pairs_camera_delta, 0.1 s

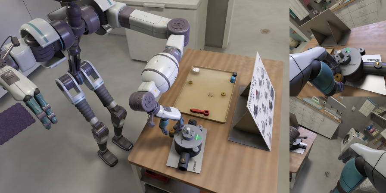R -345 48 733, 12 71 69, 76 38 -52, 119, tips 21 -14 152, 30 130 154, 6 130 155. L 128 160 1075, 10 72 69, -94 29 -17, 29, tips 22 -33 153, 33 -83 154, 9 -83 154. Base. Camera 1795, -12 -71 -69

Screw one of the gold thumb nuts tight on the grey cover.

R: position x=+0 y=+0 z=+0 rotation rx=+0.0 ry=+0.1 rz=-0.1 | L: position x=+0 y=-2 z=-1 rotation rx=-0.4 ry=-7.4 rz=-8.2 grip=+1 thumb thumb_x=+0 thumb_y=+1 thumb_z=-1 index index_x=+0 index_y=+0 index_z=+0 middle middle_x=+0 middle_y=+0 middle_z=+0 | base forward=+0 left=+0 turn_left=+0.0
